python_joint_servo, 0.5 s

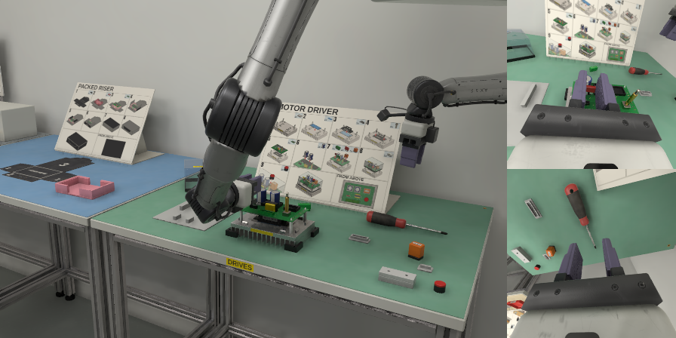R joints 17 39 -68 115 -153 80 33, 292 -149 1028, 7 6 -100, 57 -82 0, 35. L joints -8 28 -18 65 146 -58 44, 364 256 984, 59 -81 -3, -81 -59 -1, 18. Torso joints 691. Base. Camera -701 651 1349, 90 -34 -28, -35 -94 1
right.servo_j([0.295, 0.684, -1.184, 2.010, -2.666, 1.398, 0.578])
right.gripper.move(0.035)
left.servo_j([-0.138, 0.480, -0.320, 1.138, 2.551, -1.016, 0.771])
left.gripper.move(0.018)
torso.move(0.691)
base.move(0.000, 0.000, 0.000)

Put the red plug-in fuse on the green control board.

right.servo_j([0.295, 0.684, -1.184, 2.011, -2.667, 1.399, 0.578])
left.servo_j([-0.104, 0.367, -0.203, 0.973, 2.483, -1.119, 0.739])
left.gripper.move(0.010)
